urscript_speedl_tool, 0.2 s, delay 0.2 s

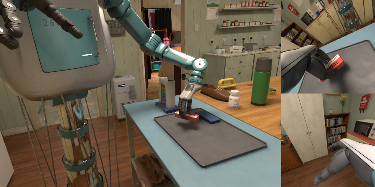R -140 -15 292, 65 71 -26, -38 0 -93, 96, tips 15 -12 123, 21 106 124, 4 106 125. L 183 347 747, -2 100 -2, 65 2 76, 31, tips 15 -24 124, 21 -70 125, 4 -71 125. Base. Camera 416, -2 30 95, 100 7 0

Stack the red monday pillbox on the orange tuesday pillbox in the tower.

speedl(in_tool([0.000, 0.000, 0.000, 0.00, 0.00, 0.00]), a=5) # right
rq_move(0) # right
set_thumb([0.000, 0.000, 0.000]) # right
set_index([0.000, 0.000, 0.000]) # right
set_middle([0.000, 0.000, 0.000]) # right
speedl(in_tool([0.078, 0.088, -0.147, 0.02, -0.02, -1.32]), a=5) # left
rq_move(211) # left
set_thumb([0.000, 0.000, 0.000]) # left
set_index([0.000, 0.000, 0.000]) # left
set_middle([0.000, 0.000, 0.000]) # left
set_base([0.000, 0.000, 0.00])
